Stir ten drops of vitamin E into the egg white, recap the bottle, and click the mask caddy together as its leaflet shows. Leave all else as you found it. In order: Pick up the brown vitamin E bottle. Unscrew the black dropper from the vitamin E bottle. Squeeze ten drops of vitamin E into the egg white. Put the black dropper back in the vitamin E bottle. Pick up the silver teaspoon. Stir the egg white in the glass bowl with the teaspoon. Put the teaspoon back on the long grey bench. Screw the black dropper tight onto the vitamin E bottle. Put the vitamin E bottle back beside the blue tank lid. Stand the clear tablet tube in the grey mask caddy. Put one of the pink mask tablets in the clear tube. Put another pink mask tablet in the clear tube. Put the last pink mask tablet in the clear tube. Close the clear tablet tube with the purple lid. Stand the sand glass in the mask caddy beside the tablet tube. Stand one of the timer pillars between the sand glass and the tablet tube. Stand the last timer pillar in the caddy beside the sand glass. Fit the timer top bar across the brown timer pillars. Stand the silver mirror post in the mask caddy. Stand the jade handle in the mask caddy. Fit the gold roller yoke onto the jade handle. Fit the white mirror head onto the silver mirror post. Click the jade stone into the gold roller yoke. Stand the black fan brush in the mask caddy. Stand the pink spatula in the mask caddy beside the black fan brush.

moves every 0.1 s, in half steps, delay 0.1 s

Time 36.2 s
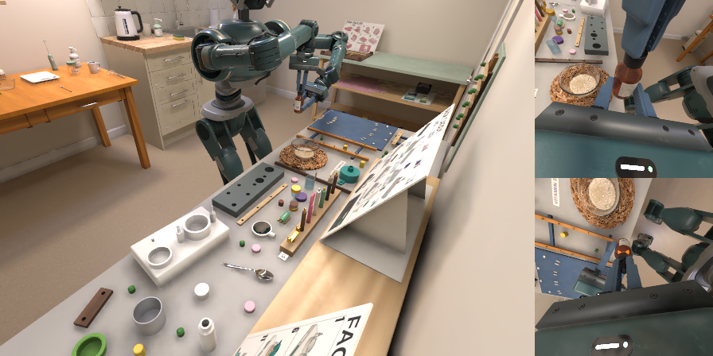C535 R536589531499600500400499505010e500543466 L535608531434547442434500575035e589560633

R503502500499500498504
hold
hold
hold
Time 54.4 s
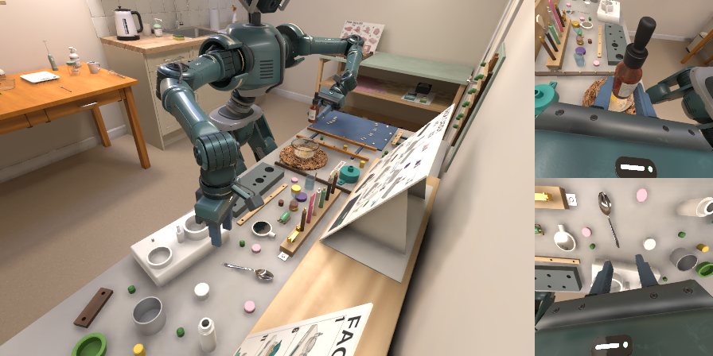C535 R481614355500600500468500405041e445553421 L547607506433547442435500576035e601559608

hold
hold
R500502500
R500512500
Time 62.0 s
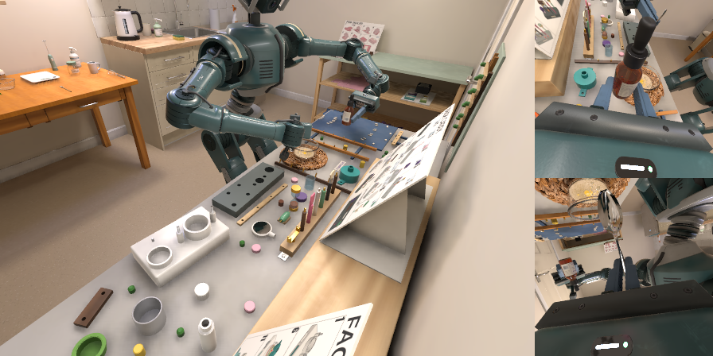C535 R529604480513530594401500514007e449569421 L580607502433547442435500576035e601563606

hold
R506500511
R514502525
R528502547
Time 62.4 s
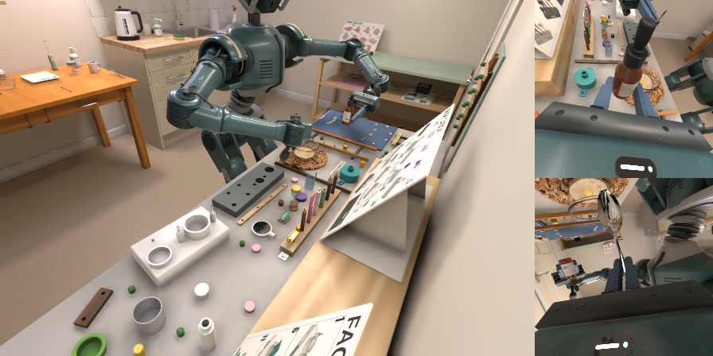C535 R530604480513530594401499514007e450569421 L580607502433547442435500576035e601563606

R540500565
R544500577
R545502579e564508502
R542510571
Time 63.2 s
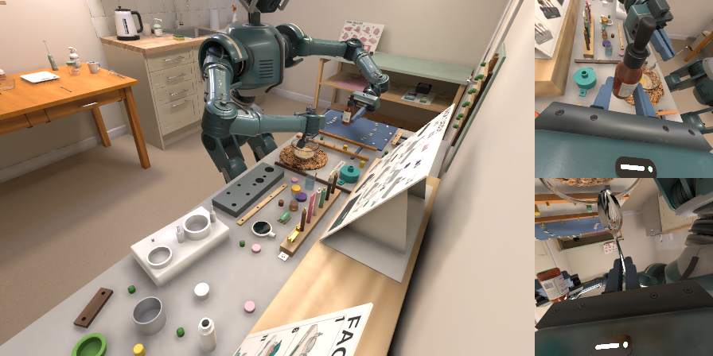C535 R545609506512531594401499513007e471576422 L580607502433547442435500576035e601563606

R500552500
R500544500
R500532500
R500518500
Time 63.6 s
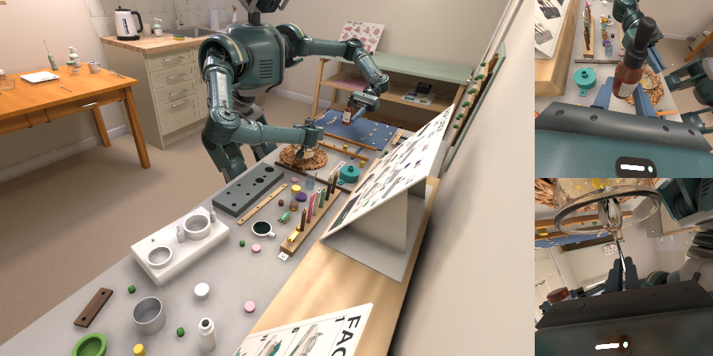C535 R545620507512530594401499513007e473581424 L580607502433547442435500576035e601563606

hold
hold
hold
hold
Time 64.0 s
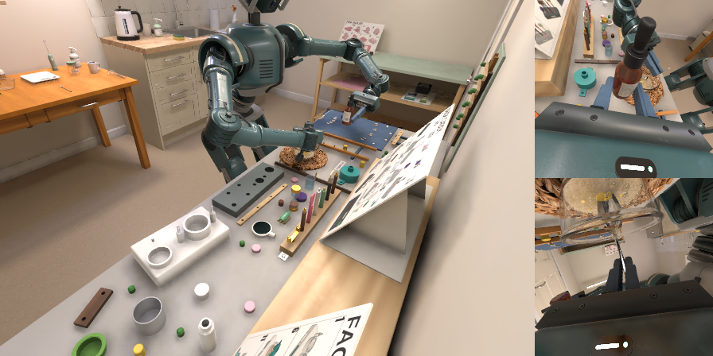C535 R545622507513531594401499513007e473583424 L580607502433547442435500576035e601563606

R507498492
R514498489
R520500500
R521500514e526498505
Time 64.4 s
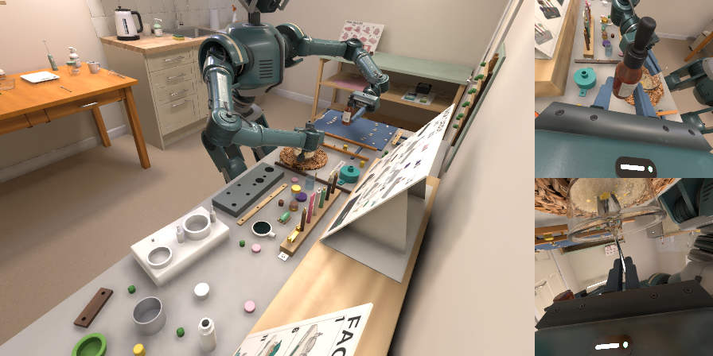C535 R547622505513531594401499513007e473582425 L580607502433547442435500576035e601563606

R507500522
R491500524
R479500519
R472500509
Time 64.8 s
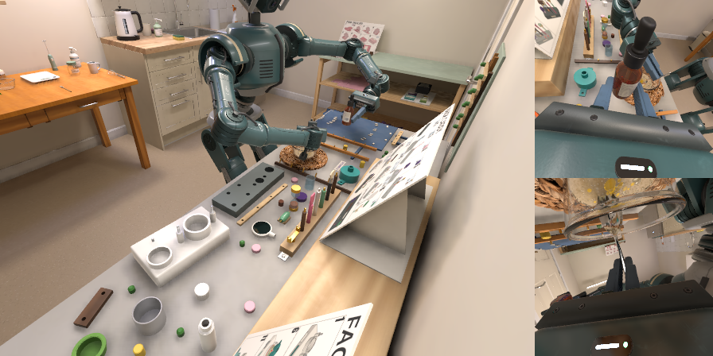C535 R548622509513531594401499513007e477582425 L580607502433547442435500576035e601563606

R470500497
R473500488
R480500480
R489500473
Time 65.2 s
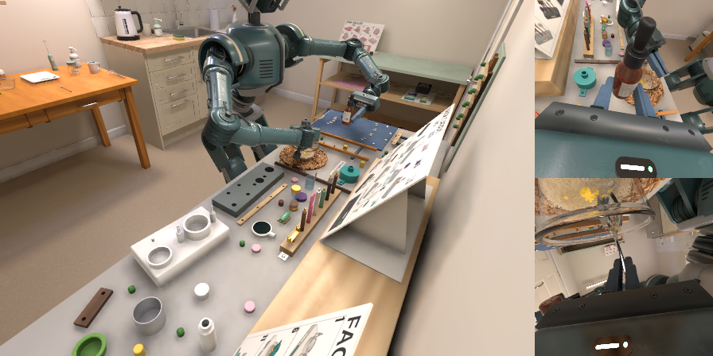C535 R542622509513531594401499514007e471582424 L580607502433547442435500576035e601563606

R503500470
R513500475
R522500483
R528500491
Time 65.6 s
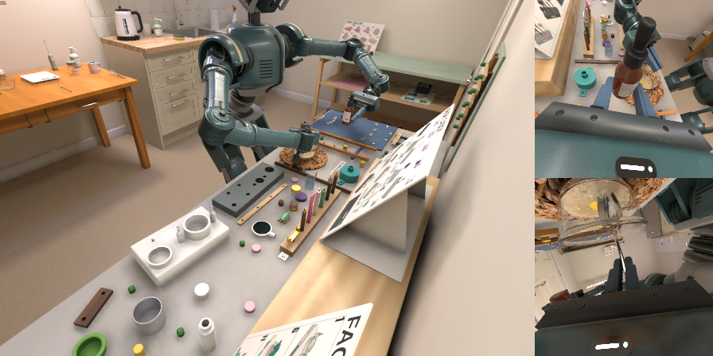C535 R543622503513531594401499514007e470582424 L580607502433547442435500576035e601563606

R528500501
R527500512
R519500521
R509500528e520496503
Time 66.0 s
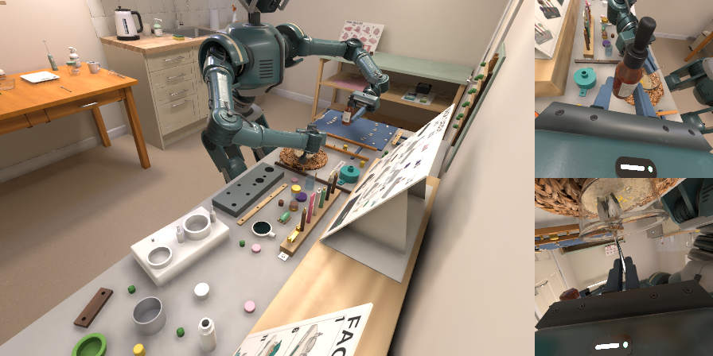C535 R548622503512531594401499513007e474582425 L580607502433547442435500576035e601563606

R496500528e511496502
R488500527
R479500519
R472500509
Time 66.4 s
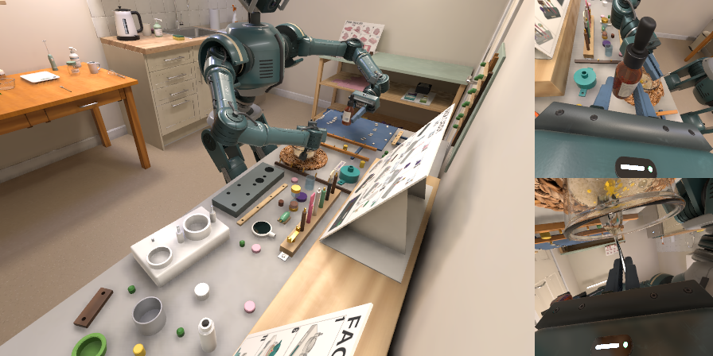C535 R548622509513531594401499513007e477582425 L580607502433547442435500576035e601563606

R470500497
R473500488
R481500479
R491500472
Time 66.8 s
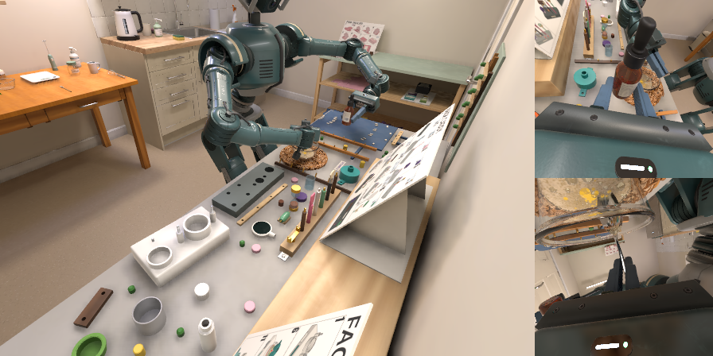C535 R542622509513531594401499514007e471582424 L580607502433547442435500576035e601563606

R503500470
R512500473
R522500483
R528500491
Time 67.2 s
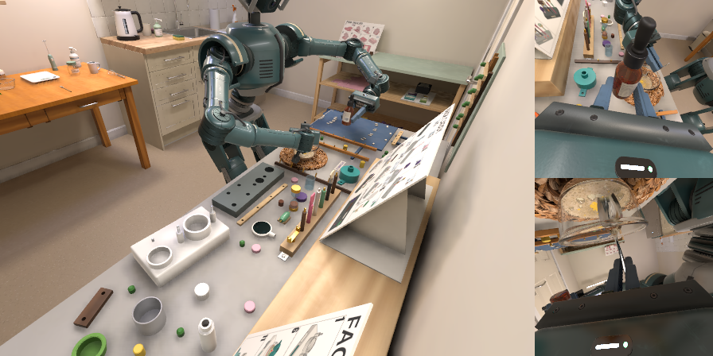C535 R542622503513531594401499513007e469581424 L580607502433547442435500576035e601563606

R527500502
R525498513
R520500523
R511500527
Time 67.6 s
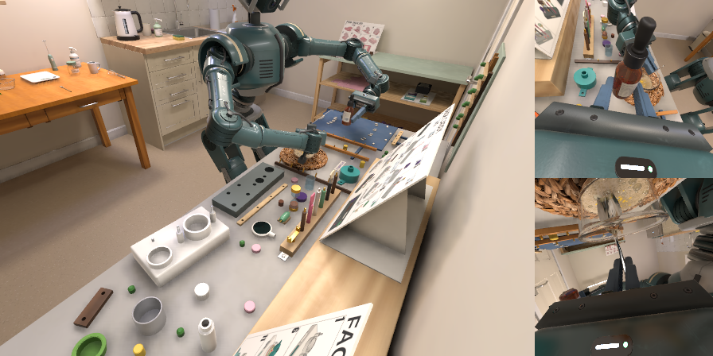C535 R548622503512531594401499513007e474582425 L580607502433547442435500576035e601563606

R498500527e511496502
R488500527
R479500519
R472500509
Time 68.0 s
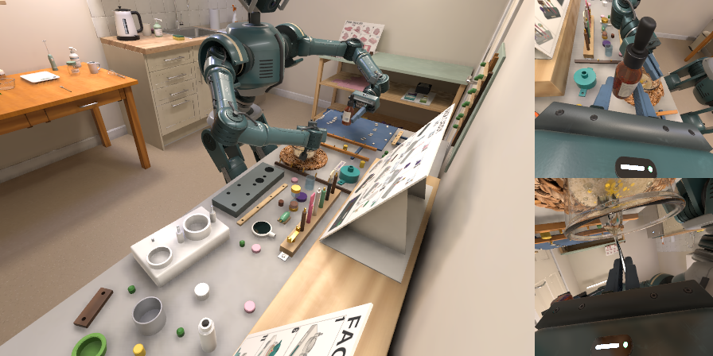C535 R548622509513531594401499513007e477582425 L580607502433547442435500576035e601563606

R470500497
R473500488
R481500479
R489500473
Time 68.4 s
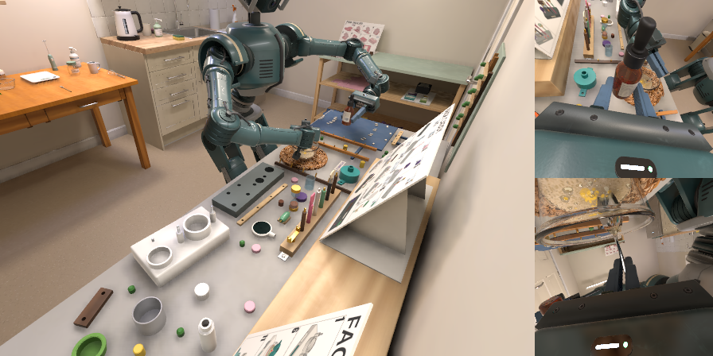C535 R542622509513531594401499514007e471582424 L580607502433547442435500576035e601563606

R501500472
R512500473
R522500483
R528500491
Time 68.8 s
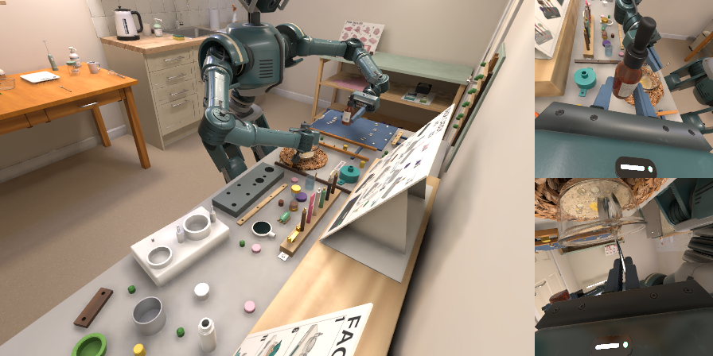C535 R542622503513531594401499513007e469581424 L580607502433547442435500576035e601563606

R530500503
R527500512
R519500521
R511500527
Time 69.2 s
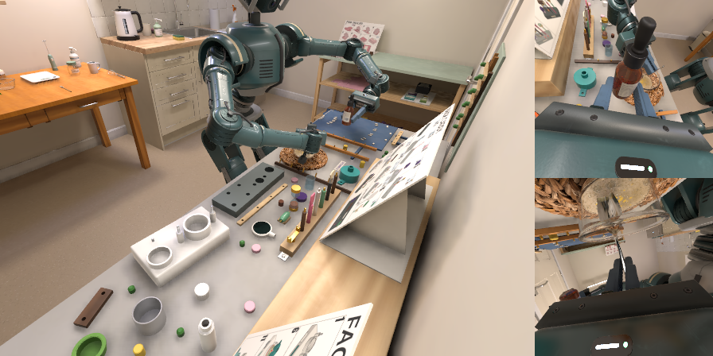C535 R549622504512531594401499513007e476583425 L580607502433547442435500576035e601563606

R496500528
R487500525e502496499
R479500519
R473498511
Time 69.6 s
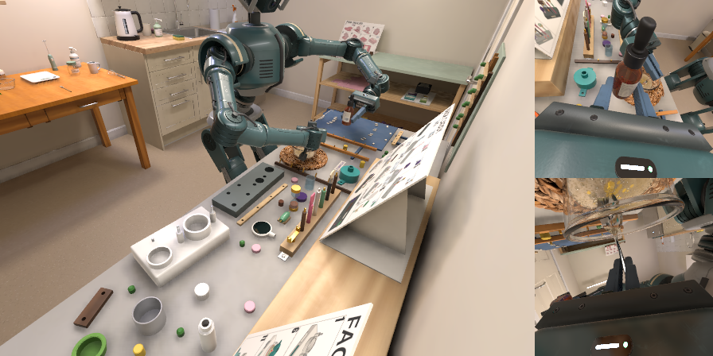C535 R548622509513531594401499513007e477583425 L580607502433547442435500576035e601563606

R470498497
R473500488
R481500479
R489500476
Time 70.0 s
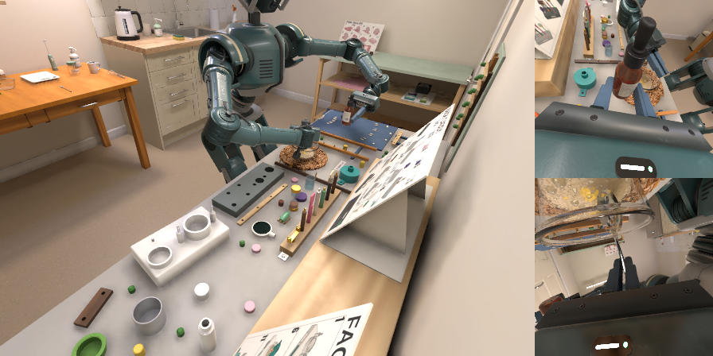C535 R542622509513531594401499514007e471582424 L580607502433547442435500576035e601563606

R495500484
hold
hold
hold
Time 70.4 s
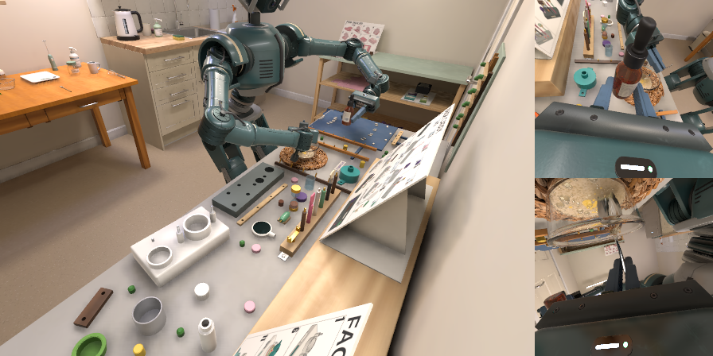C535 R540622506513531594401499513007e469581424 L580607502433547442435500576035e601563606

hold
R508500487
R515500476
R521500481
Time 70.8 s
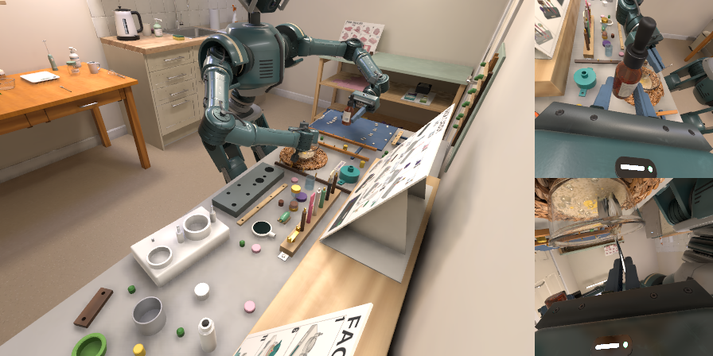C535 R541622505513531594401499514007e469581424 L580607502433547442435500576035e601563606

R527500492
R530500503
R527500512
R519500521
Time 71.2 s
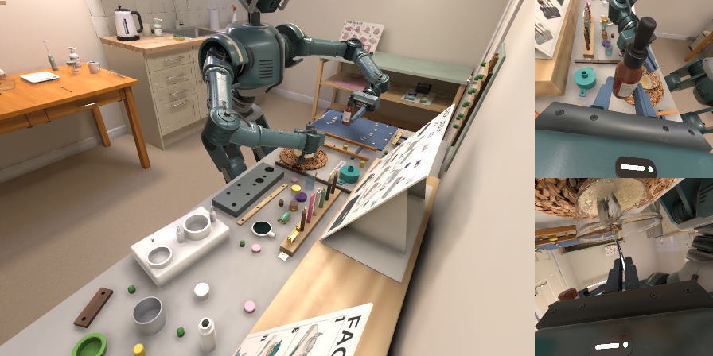C535 R547622503512531594401499513007e473582424 L580607502433547442435500576035e601563606

R509500528
R496500528e511496502
R487500525
R479500519
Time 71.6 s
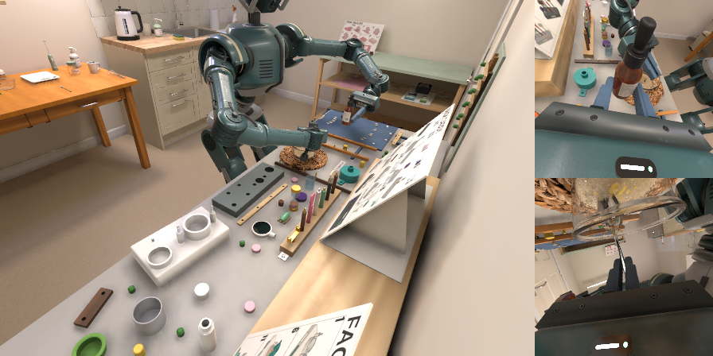C535 R549622508512531594401499513007e477582425 L580607502433547442435500576035e601563606

R472500509
R472500496
R473500488
R480498480
